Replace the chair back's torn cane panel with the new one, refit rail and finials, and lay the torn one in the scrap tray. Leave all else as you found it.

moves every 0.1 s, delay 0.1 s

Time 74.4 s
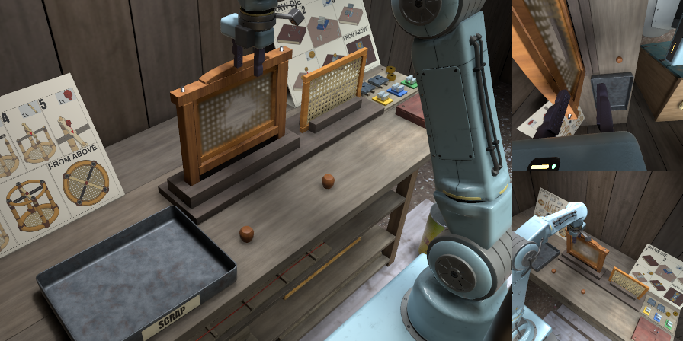C539 R499614475500600500571500429042e555559416

R483505533500504500500
R490505522500503500500
R494503512
hold
hold
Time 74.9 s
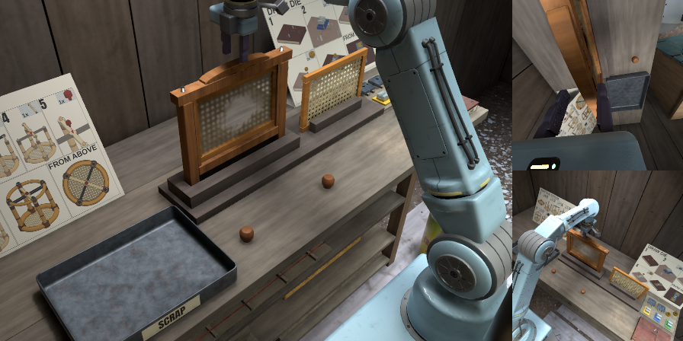C539 R494616486500600500567500426042e548566425

hold
hold
hold
R499507501
R499515502
R498521503
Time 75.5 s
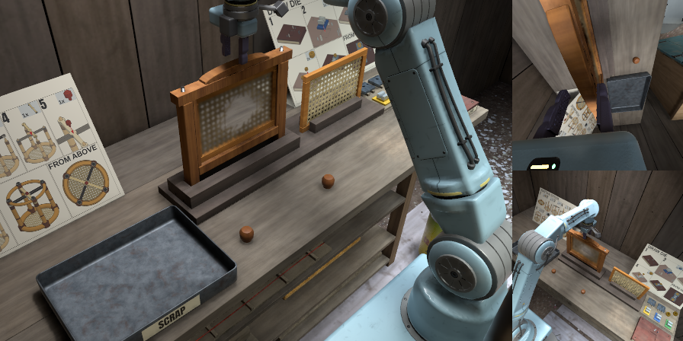C539 R493619486500600500567500426042e548566425

R498522503
R498518502
R499512501
hold
hold
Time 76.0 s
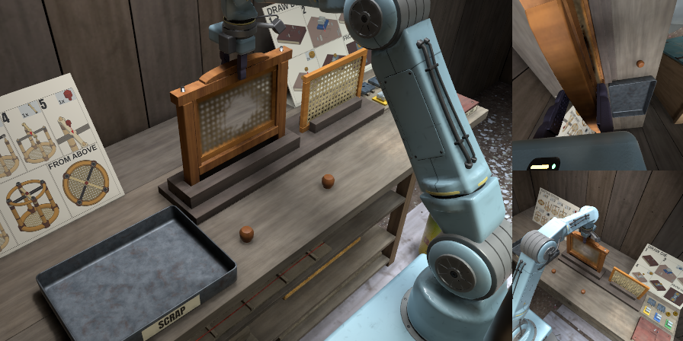C539 R493627487500600500567500426042e547567427

R500500500
R500500500500500500460
R500500500500500500460
R500500500500500500460
hold
hold
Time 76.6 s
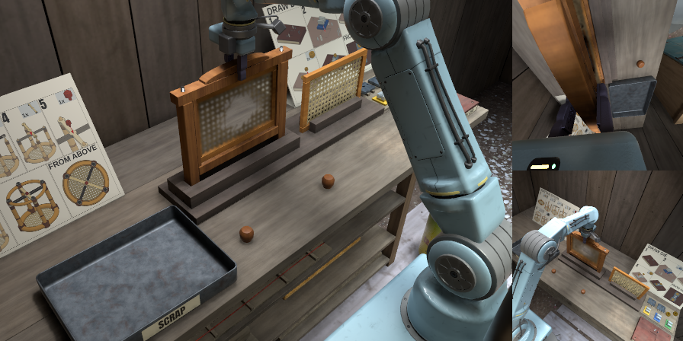C539 R493627487500600500567500426027e547567427

hold
R500496500
R500490500
R500484500
R500480500
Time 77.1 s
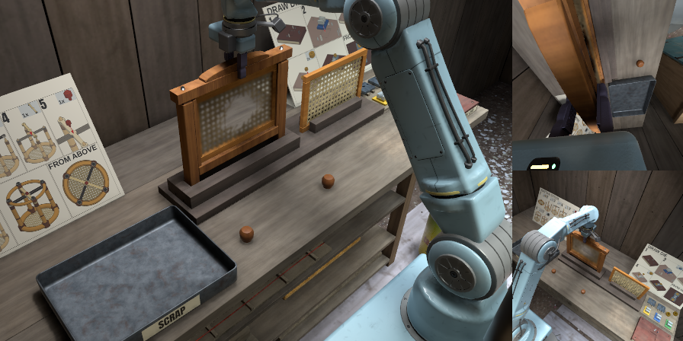C539 R493624487500600500567500426027e547567427

R500482500
R500487500
R500492500
hold
hold
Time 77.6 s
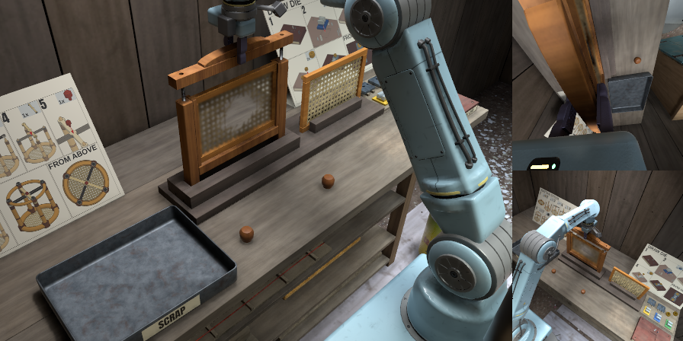C539 R493617487500600500567500426027e547567426

hold
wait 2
R506499493
R515498484
R526497472
R533501465
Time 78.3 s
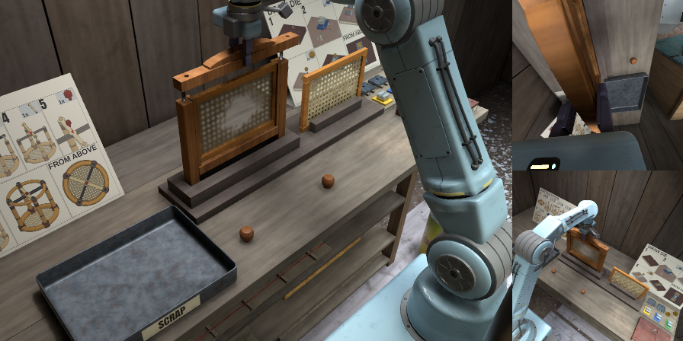C539 R499617480500600500567500426027e553561420

R536512461
R534527464
R524543474
R514554485
R506560494
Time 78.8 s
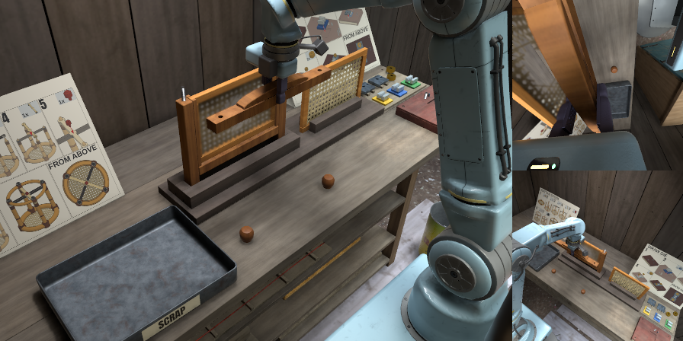C539 R513635464500600500567500426027e564554408

R503560498
R501561499
R501561500501500500500
R501562500e473518523
R500560500
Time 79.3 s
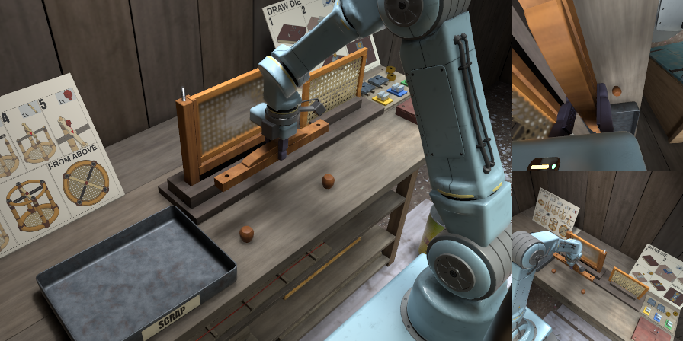C539 R514669463500600500567500426027e553561420

R500555499
R501546500
R501533500
R500522500
R500515500
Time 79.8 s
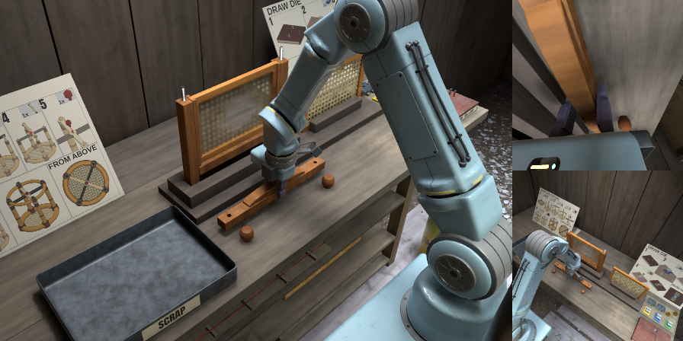C539 R514691463500600500567500426027e543571431

R500511500
R500505500
hold
hold
R500503500500501500517
hold
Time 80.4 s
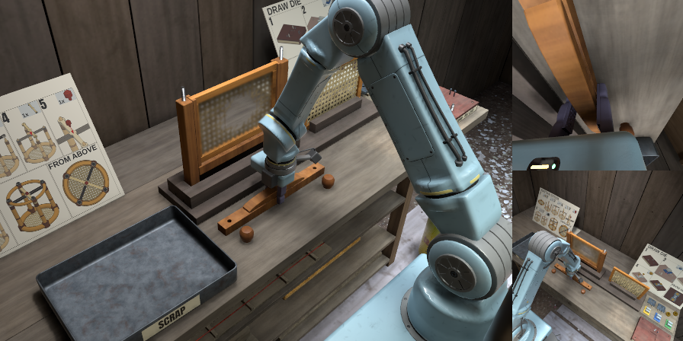C539 R514694463500600500567500426027e542573432

R500502500
hold
hold
hold
R500494499
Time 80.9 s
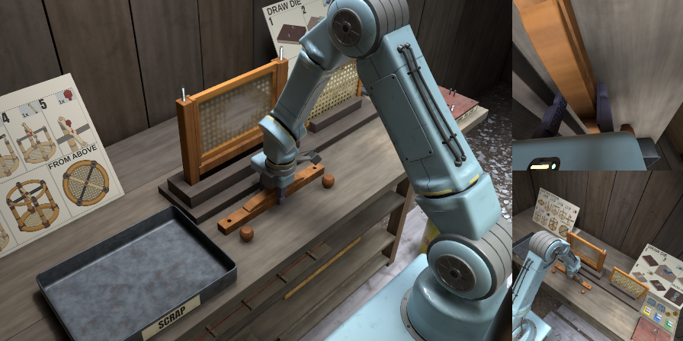C539 R514694463500600500567500425044e542573432

R501485498
R502472498500499500486
R502458498
R501447499
R499441500
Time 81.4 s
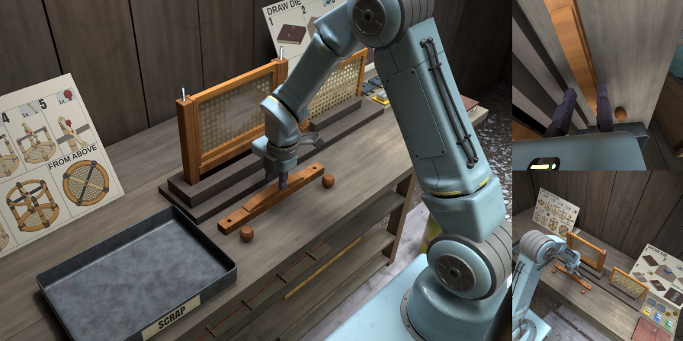C539 R515677462500600500567501426030e551563423

R499438501
R499439502
R497439503
R496438504
R491443508
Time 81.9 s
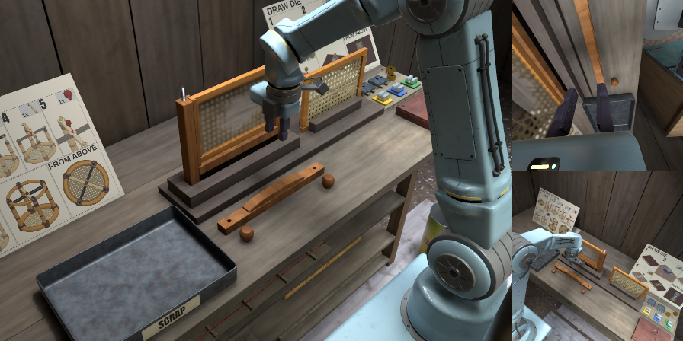C539 R514643463500600501567501426030e563554410

R483447518
R473460529
R464477538e469519529
R463493539e465524533
R467502534e469525531
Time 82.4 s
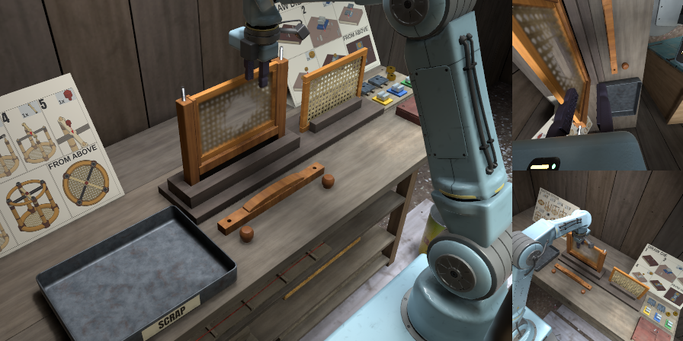C539 R499624479500600500567500426030e554560419

R477505526e477520524
R484505517
R492503509
R497502503
hold
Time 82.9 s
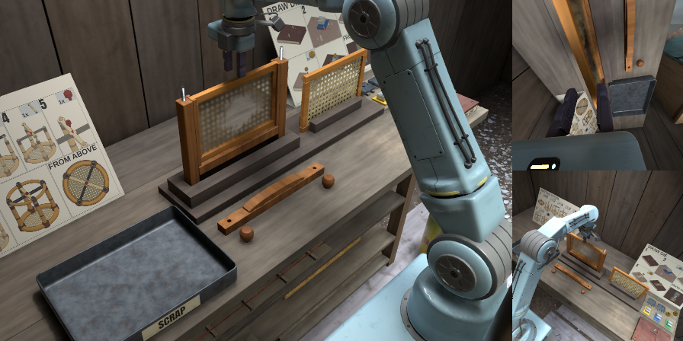C539 R492625487500600500567500426030e546567427

hold
hold
hold
R499508502
R498516503
R498518503
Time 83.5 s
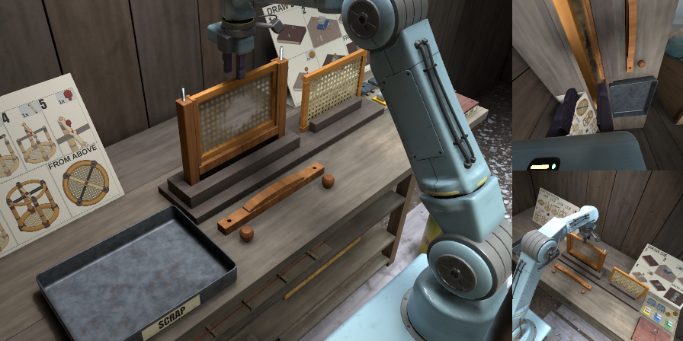C539 R492629488500600500567500426030e546568428

R499513502
R500507501
hold
hold
R500499500500500500470
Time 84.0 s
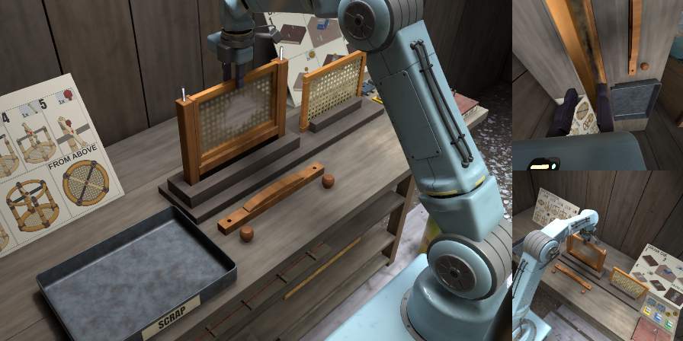C539 R491633489500600500567500426030e545569428

hold
hold
hold
hold
hold
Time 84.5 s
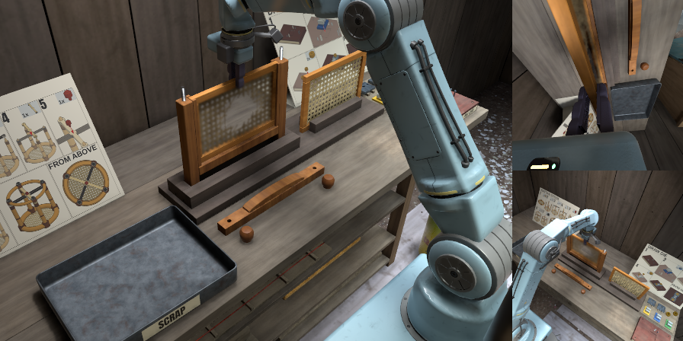C539 R491632489500600500567500426011e545569428

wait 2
R500498500
R500491500e500491500
R500482500e500482500
R500476500e500478499
R500476500e500479499
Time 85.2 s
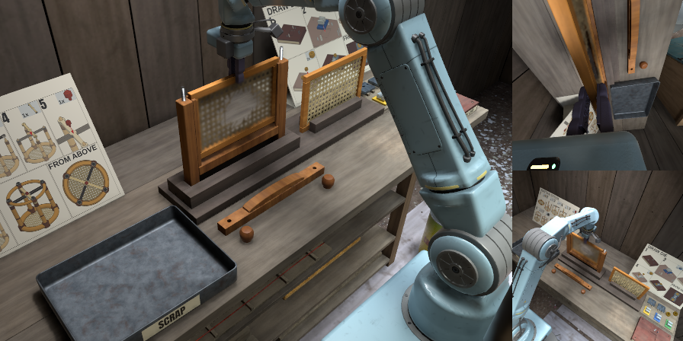C539 R491627489500600500567500426011e545562428

R500478500e500480500
R500484500e500480501
R500493500e500488501
Re500497500
hold
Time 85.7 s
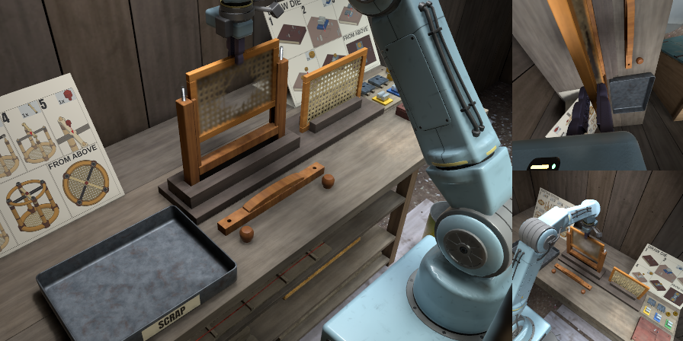C539 R491619489500600500567500426011e545555428

hold
hold
R500490500
R500479500
R500467500
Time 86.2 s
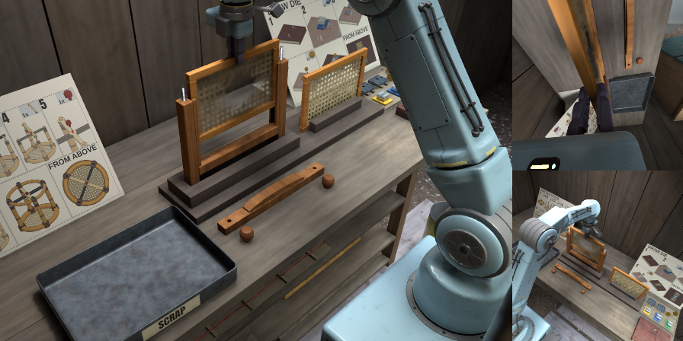C539 R491616489500600500567500426011e546555428

R500460500
R500456500
R500457500
R500462499
R501468498
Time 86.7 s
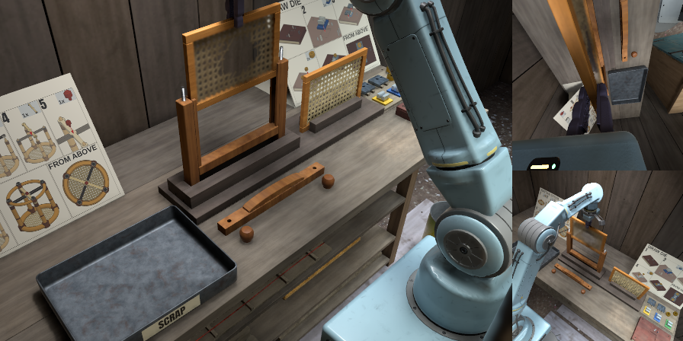C539 R491594489500600501567500426011e545555428

R508480491
R515493482
R519502471500500501500
R517508464501500502500
R504516459503500502500
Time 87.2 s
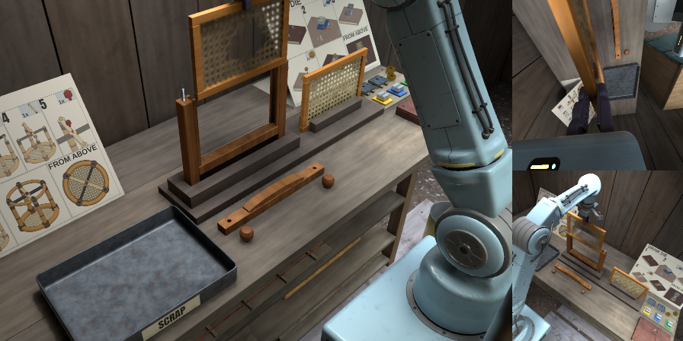C539 R498589479499600501567501425011e555546417

R487524457504501503500
R473531458505501504500
R468532461505501505500
R465532462505500505500
R465532462505500504500
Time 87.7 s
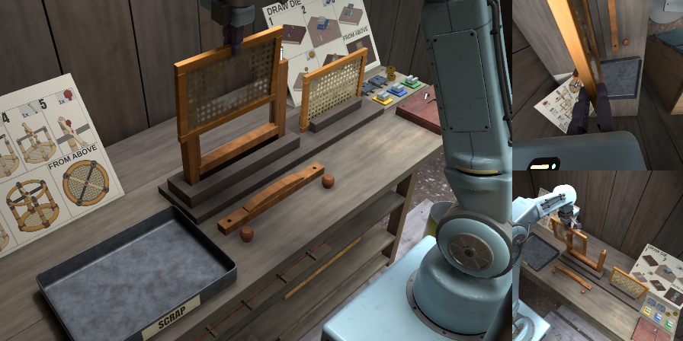C539 R487603457492599509565512425011e556541405

R465532462505501504500
R465532462505501505500
R465533463506501505500
R465532462506501505500
R464533462505501505500
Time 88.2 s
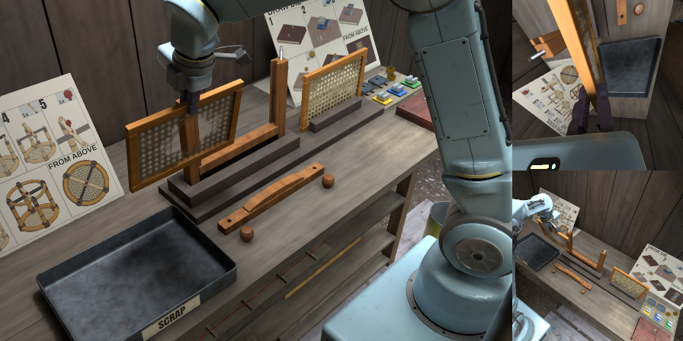C539 R467622437484597520563525427011e546544400

R465532463505501505500e469512482
R466532463505501505500
R466532462506500505500
R470528468505500504500
R475522473504501503500
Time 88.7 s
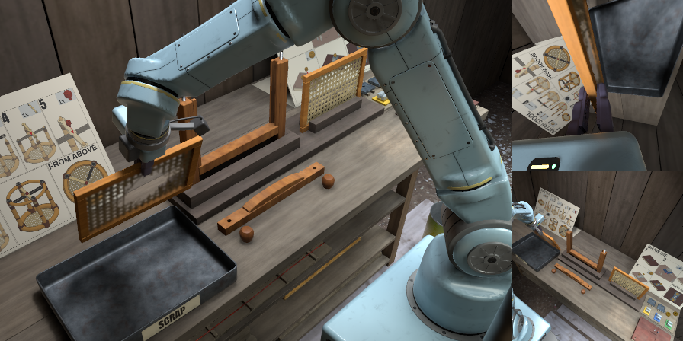C539 R447639416476592529560538429011e529553389

R482515481503501503500
R489509489
R495504495
hold
hold
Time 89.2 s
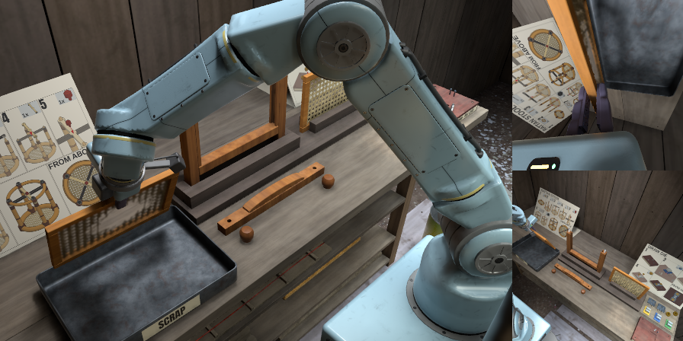C539 R440646409473591533558542430011e523556385

hold
hold
R500510500
R500520500
R499526500
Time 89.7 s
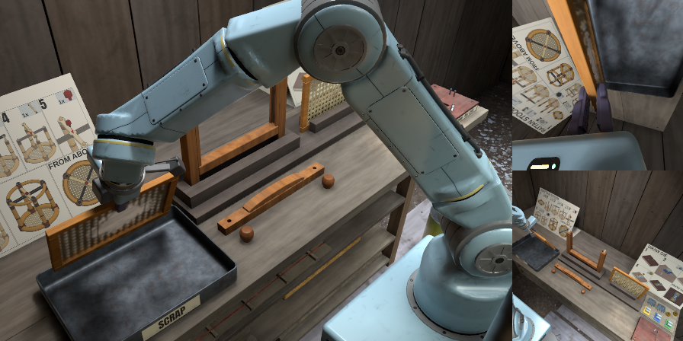C539 R440650409473591532558542430011e521558385

R500525500
R500521500
R500514499500500500513
R500506499
R500501500
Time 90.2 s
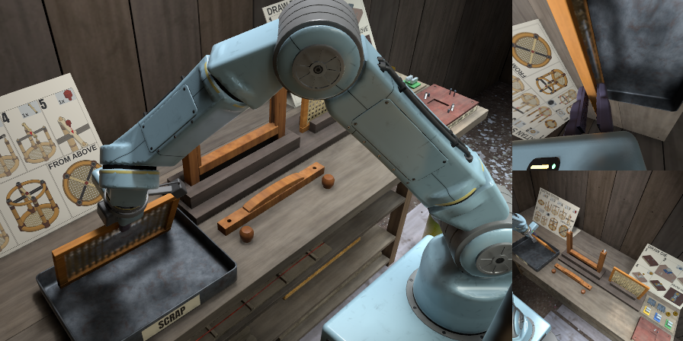C539 R440659409473591532558542430023e517562384

hold
R501501500500500500540
R504507496500500500540
R508513491501500500540
R511517486501500500529
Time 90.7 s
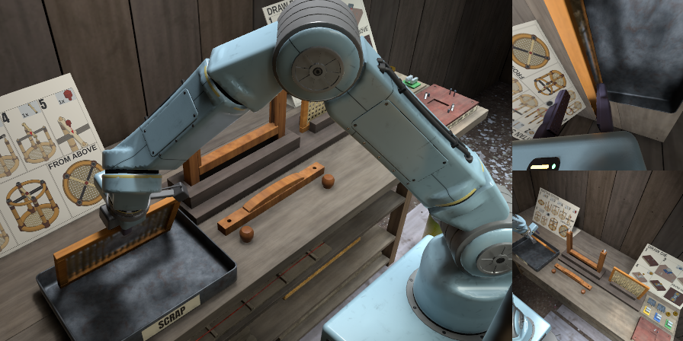C539 R442662407473591533558542430056e516562382

R513519484
R514521485
R513523485
R511524487
R510525488
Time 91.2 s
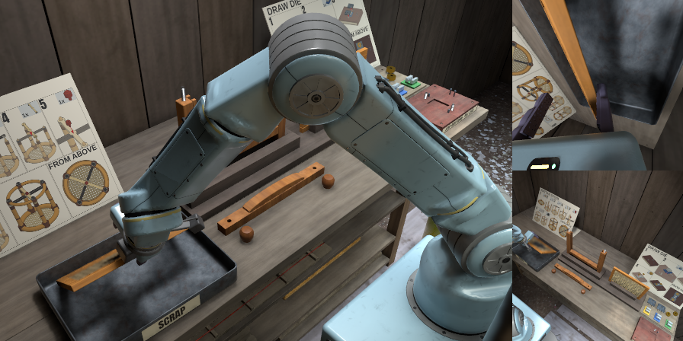C539 R448674399473591533558543430072e514565372

R509527490
R507527491
R505525494
R504523496
R504519496
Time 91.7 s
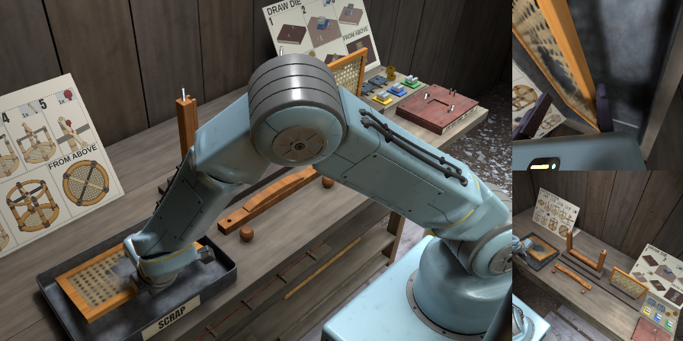C539 R452688394473591533558542430072e509573364

R505514495
R506508493
R506503493
hold
R501500499
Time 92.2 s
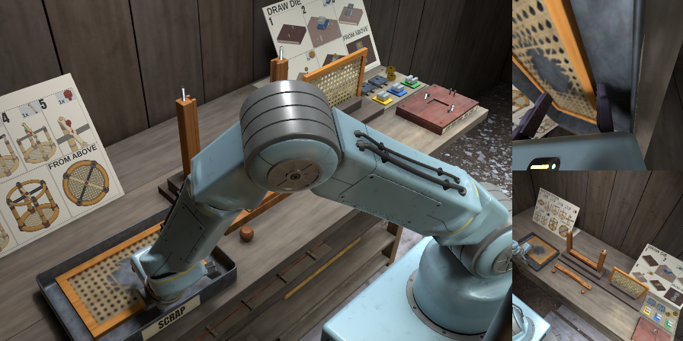C539 R454692391473591533558542430072e508576358

hold
hold
hold
R500490500
R501479500499500499500
R502465502497500498500
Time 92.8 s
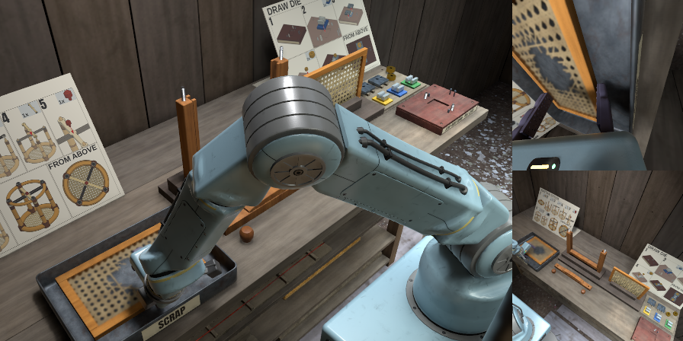C539 R455687391474591532558542430072e510572361

R505456506497500498500
R512452518496500497500
R520457529496499496500
R525466541496499496500
R530476544496500497500
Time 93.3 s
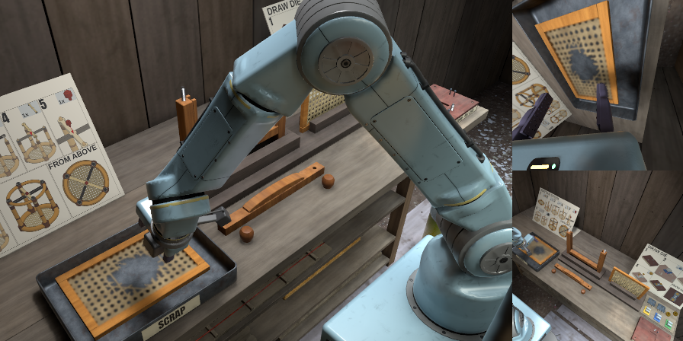C539 R463665403478594526561534428072e526554383

R532482547496500497500
R534484548496500497460
R535485546497500497460
R536485546497500497461
R537486545496499497500
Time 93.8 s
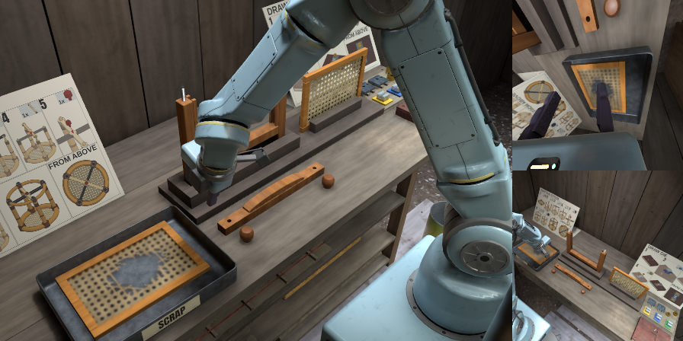C539 R482656428483597520562526426045e543546402

R539487546496499496500
R540488544497500496500
R541489543497500497500
R542490543496500497500
R542491542496500497500
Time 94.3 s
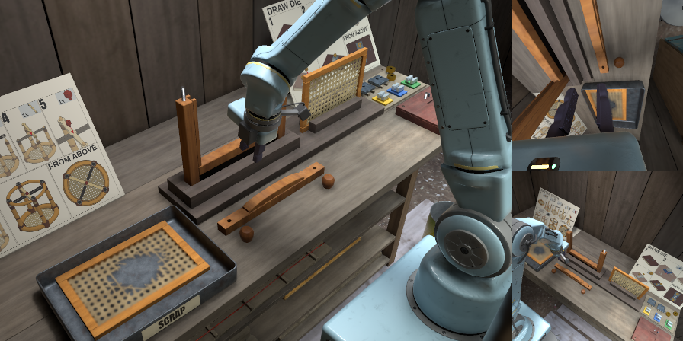C539 R505649452489599513564517425030e559542413

R543492542497499497500
R544492542497499497500
R542491542497500497500
R542492542497500497500
R540493544497499497500
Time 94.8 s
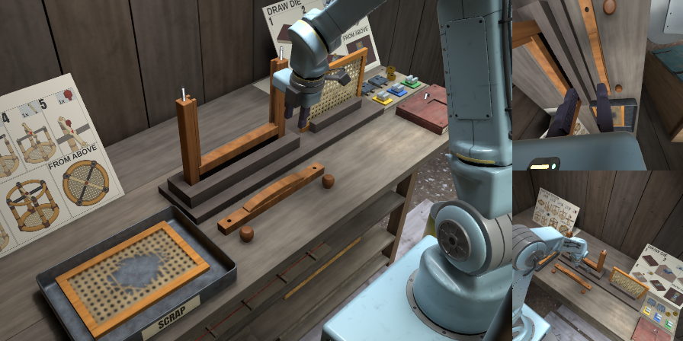C539 R529645474495600506565508425030e571543421

R538494547497499497500e509509522
R534495550497500498500e507512526
R530496552498500498500
R527498555
R523499556499499499500
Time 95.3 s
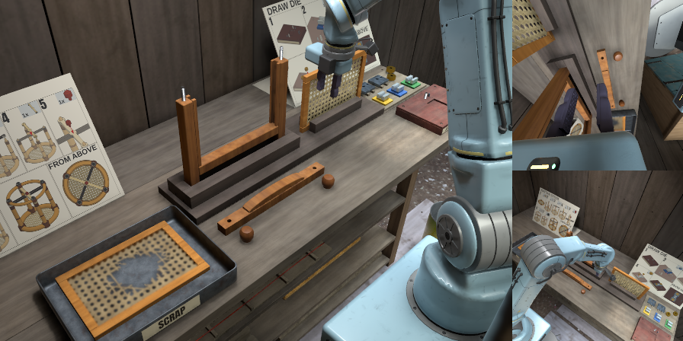C539 R547642502498600502566502425030e575550436

R518500558499499499500
R514502559499500499500
R510504557
R508504556
R505504548
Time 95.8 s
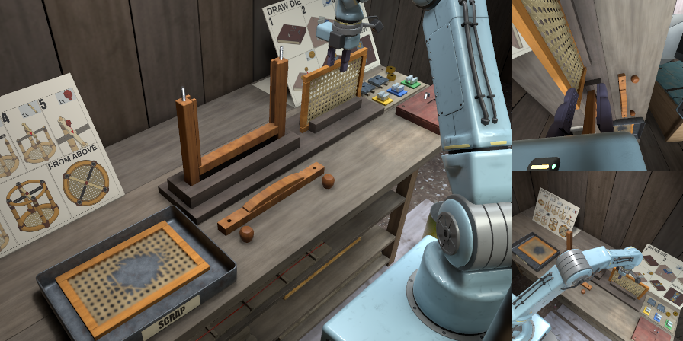C539 R556643533500600499566500425030e576568458

R503503540501499500500
R502501528
R501501516
R500500507
hold
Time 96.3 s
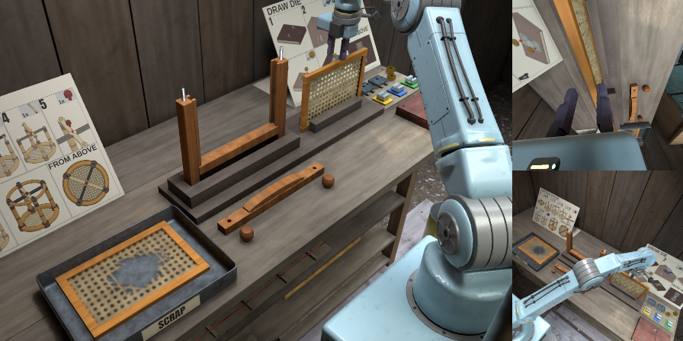C539 R557644546500600500567500426030e575581467

hold
R500500500
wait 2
R499508501
R499516502
R499518502
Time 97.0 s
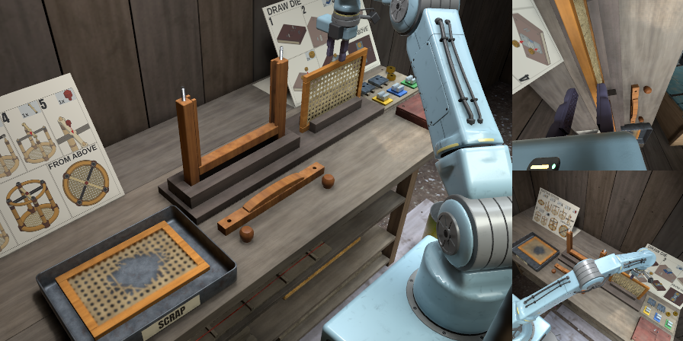C539 R557648547500600500567500426030e575582468

R499513501
R499507501
hold
hold
R500499500500500500470
hold
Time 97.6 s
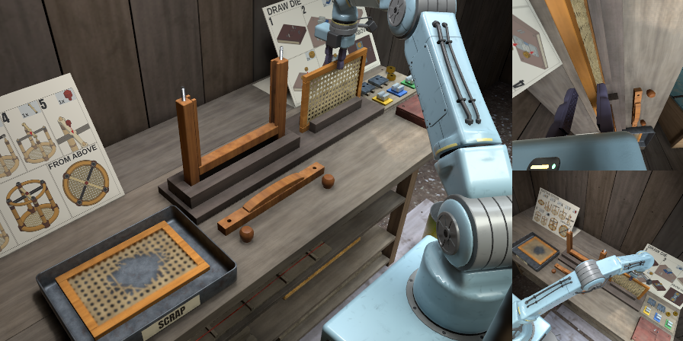C539 R557651547500600500567500426030e575584469

hold
hold
hold
hold
hold
hold
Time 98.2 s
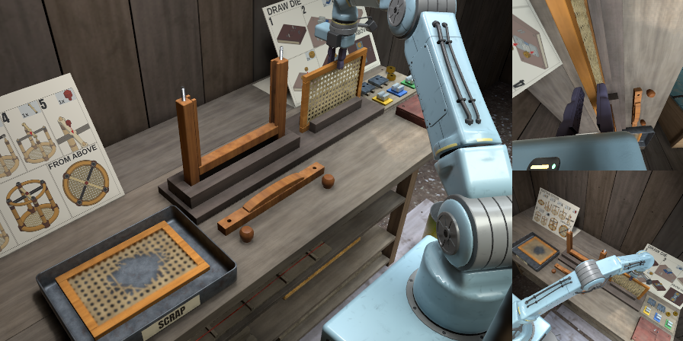C539 R557651547500600500567500426011e575584469

hold
hold
R500499499
R498493498
R496485496
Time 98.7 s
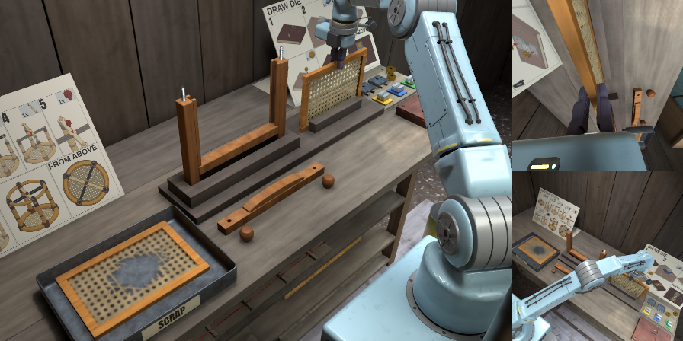C539 R556651547500600500567500426011e575583469

R493477494
R492475493
R494479494
R497488496
R499495498
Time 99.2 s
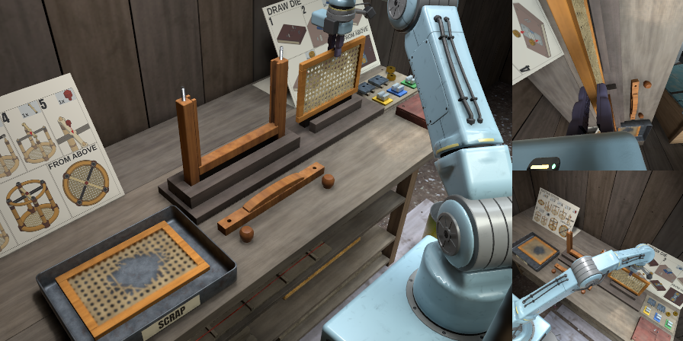C539 R553640544500600500567500426011e573578465

R499498500
hold
R500500500
hold
hold
hold
